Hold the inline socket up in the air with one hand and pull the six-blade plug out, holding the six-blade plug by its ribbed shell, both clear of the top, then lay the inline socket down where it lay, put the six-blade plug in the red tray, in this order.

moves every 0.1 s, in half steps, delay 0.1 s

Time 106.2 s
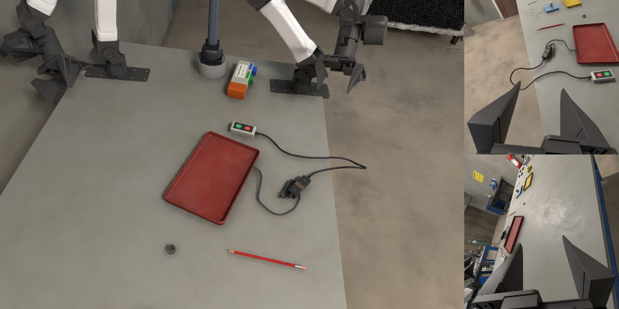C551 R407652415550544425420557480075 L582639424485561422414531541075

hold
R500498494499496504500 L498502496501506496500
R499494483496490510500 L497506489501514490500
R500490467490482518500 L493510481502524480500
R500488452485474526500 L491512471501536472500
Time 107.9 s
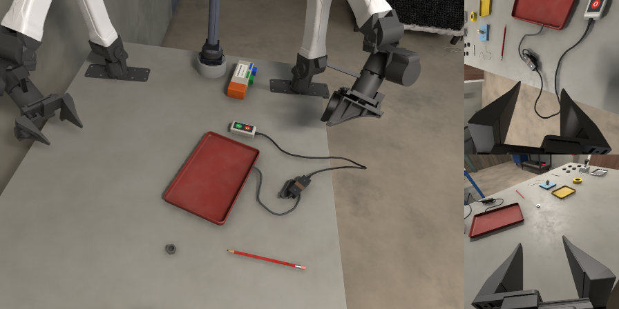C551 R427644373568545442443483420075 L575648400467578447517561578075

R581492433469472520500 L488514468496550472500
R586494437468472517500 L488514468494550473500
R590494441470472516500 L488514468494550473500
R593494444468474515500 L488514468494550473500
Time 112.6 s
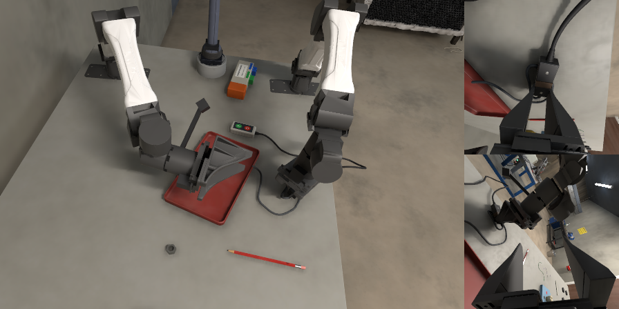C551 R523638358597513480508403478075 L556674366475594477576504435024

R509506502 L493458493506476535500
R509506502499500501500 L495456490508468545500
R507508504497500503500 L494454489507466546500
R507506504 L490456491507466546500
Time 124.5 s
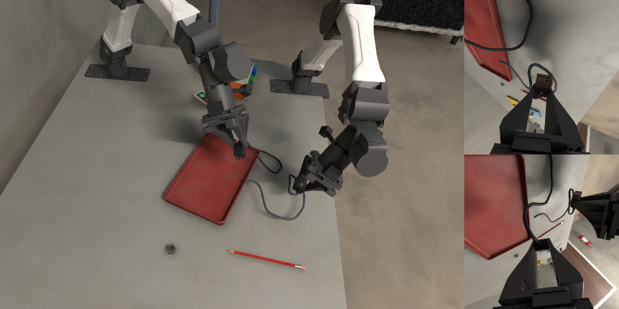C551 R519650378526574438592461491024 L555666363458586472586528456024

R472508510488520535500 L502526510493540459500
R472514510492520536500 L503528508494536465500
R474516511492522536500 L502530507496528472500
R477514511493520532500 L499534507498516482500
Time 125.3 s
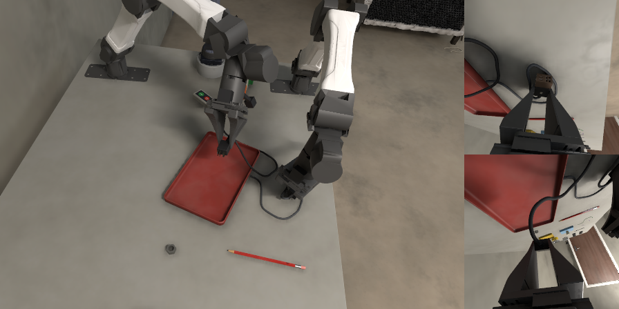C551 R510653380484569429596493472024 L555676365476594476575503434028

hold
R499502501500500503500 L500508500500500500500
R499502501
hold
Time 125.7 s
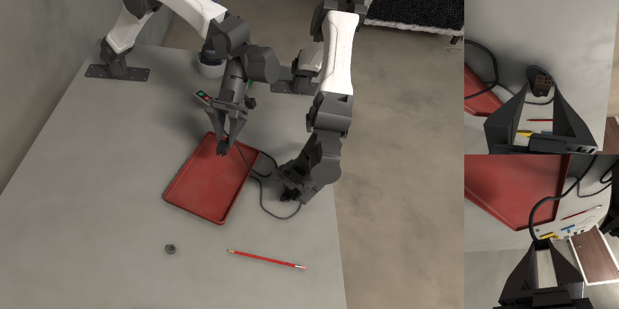C551 R510653380482568428596495471024 L555677365476594476575503434050

hold
R494510500502500504500 L502492504
R491522498503500505500 L503474508
R490538499506500508500 L502454510495496503500
R486552498508500509500 L505438507485492508525
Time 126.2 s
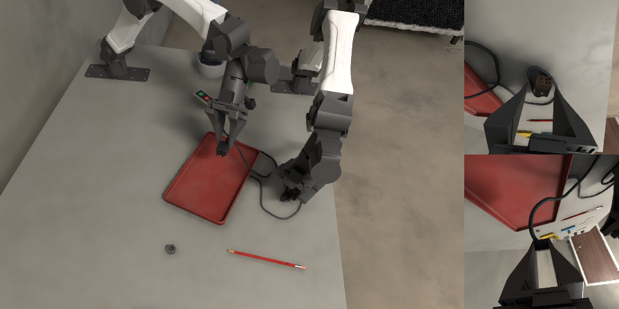C551 R509655380482568429596496471024 L556675366476594477576503435050

R483558495508500512500 L509430505477488511500
R483558492508500512500 L515432508474484511500
R487556494508500509500 L516440512472482513500
R490554496506498508500 L518450516474482514500
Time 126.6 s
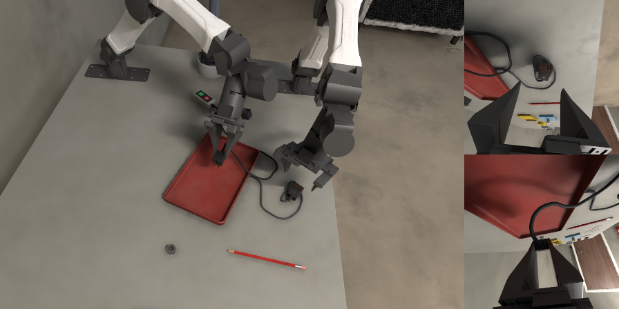C551 R507666379477570432596503471024 L558662367473588461581499441075

R493550499 L521458519474482514500
R496546499503500503500 L525464520474484514500
R496538499 L525472520477486514500
R494532500 L524480518481488512500
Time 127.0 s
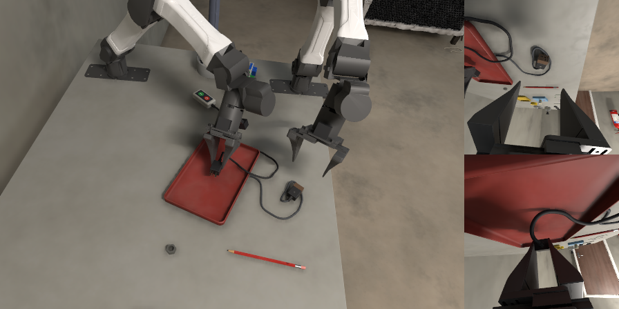C551 R506673379476570433596506472024 L562655371471578445587497450075

R494526500 L518486513485490508500
R494522500501500501526 L513490512489492506500
R497516500 L507492507
hold
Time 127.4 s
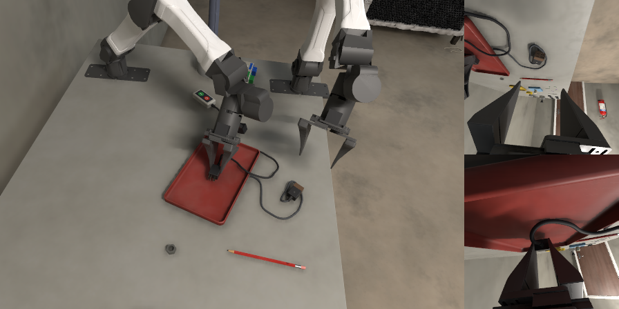C551 R506676379476570433596506471038 L566652374471570435590497457075

hold
hold
hold
R500492503 L500496500
R502474507
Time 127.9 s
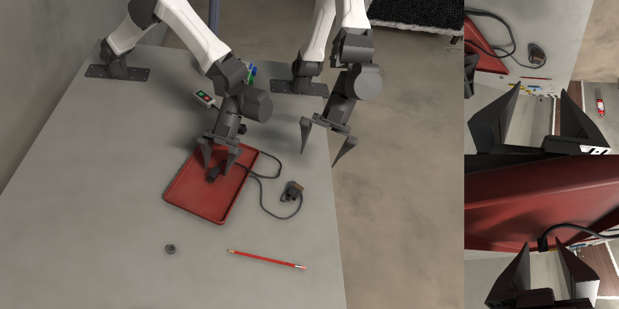C551 R506676379476570433596506471050 L566652374471570435590497457075

R502450513499500501500
R510428522496500502525
R519410533490502502500
R522404541486504501500
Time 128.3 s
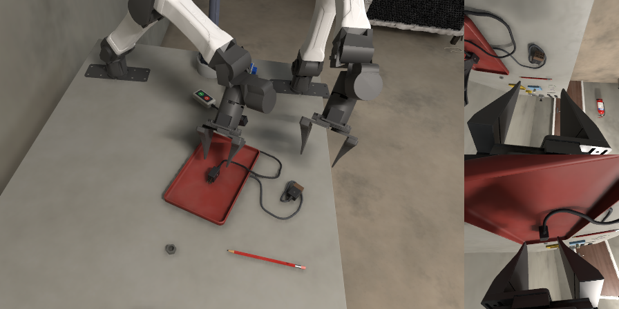C551 R507665383473569432595508471075 L566652374471570435590497457075

R520414547485504502500
R517430544487504502500
R512450535490502502500
R507464522
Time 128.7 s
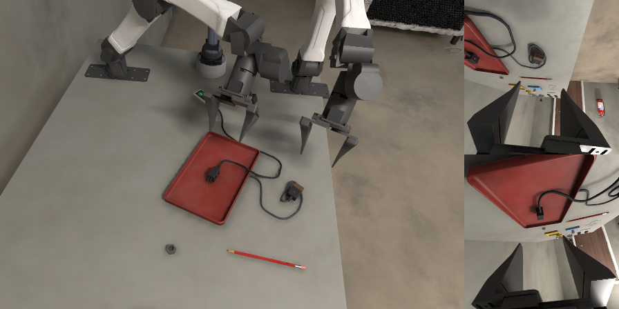C551 R511652391471563428595507468075 L566652374471570435590497457075

R502482513
hold
R500494503
R501494501497500500500
hold
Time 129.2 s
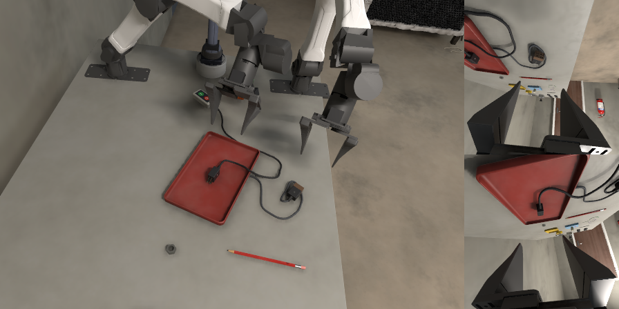C551 R511650393471562427595507468075 L566652374471570435590497457075

hold
hold
hold
hold
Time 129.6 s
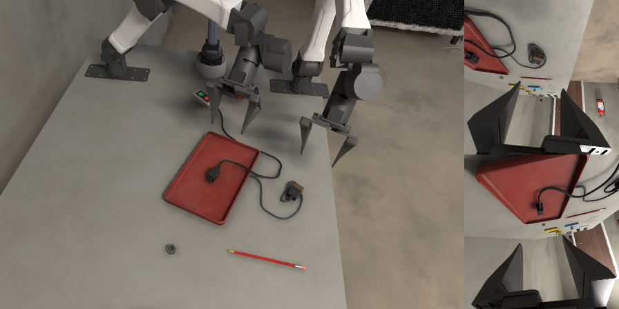C551 R511650393471562427595507468075 L566652374471570435590497457075

hold
hold
hold
hold
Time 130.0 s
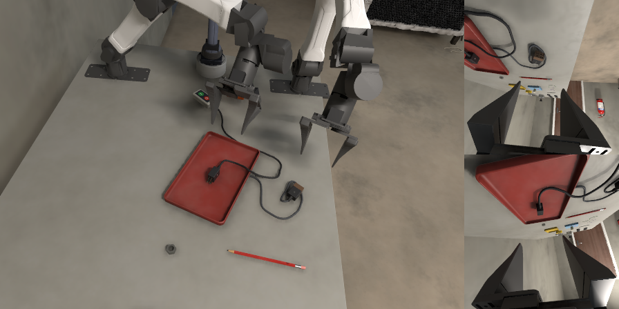C551 R511650393471562427595507468075 L566652374471570435590497457075

done
